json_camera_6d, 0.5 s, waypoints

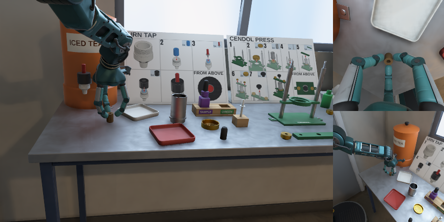R -180 2 854, -5 94 34, 52 31 -80, 27, tips 0 -21 152, 19 11 153, -19 11 152. Base. Camera 334, 5 -94 -34
{"arm": {"position": [-0.180, 0.002, 0.854], "rotation": [0.855, -0.134, 0.501, 0.516, 0.312, -0.798], "gripper": 0.027, "thumb": [0.000, -0.021, 0.152], "index": [0.019, 0.011, 0.153], "middle": [-0.019, 0.011, 0.152]}, "base": [0.000, 0.000, 0.000]}

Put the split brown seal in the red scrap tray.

{"arm": {"position": [-0.180, 0.005, 0.856], "rotation": [0.855, -0.136, 0.501, 0.516, 0.314, -0.797], "gripper": 0.004, "thumb": [0.000, -0.015, 0.152], "index": [0.012, 0.007, 0.153], "middle": [-0.015, 0.009, 0.152]}, "base": [0.000, 0.000, 0.000]}
